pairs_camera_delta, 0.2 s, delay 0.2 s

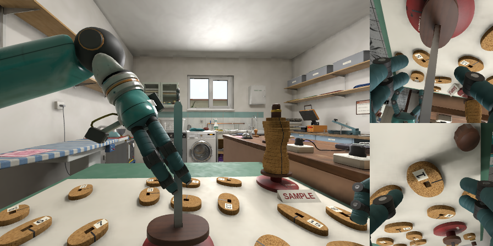R 306 164 196, -45 89 3, -27 -10 -96, 66, tips 0 -43 146, 12 41 147, -12 41 147. L -17 82 222, 52 85 0, -16 10 98, 53, tips 0 36 145, 12 -34 147, -12 -34 147. Base. Head -1 0. Camera 232, 0 -100 0

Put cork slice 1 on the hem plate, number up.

R: position x=+0 y=+0 z=+0 grip=+1 thumb thumb_x=+0 thumb_y=+0 thumb_z=+0 index index_x=+0 index_y=+0 index_z=+0 middle middle_x=+0 middle_y=+0 middle_z=+0 | L: position x=+0 y=-1 z=+0 grip=+15 thumb thumb_x=+0 thumb_y=+7 thumb_z=+0 index index_x=+0 index_y=-7 index_z=+0 middle middle_x=+0 middle_y=-8 middle_z=+0 | base forward=+0 left=+0 turn_left=+0.0 | head pan=+0.0 tilt=-0.1
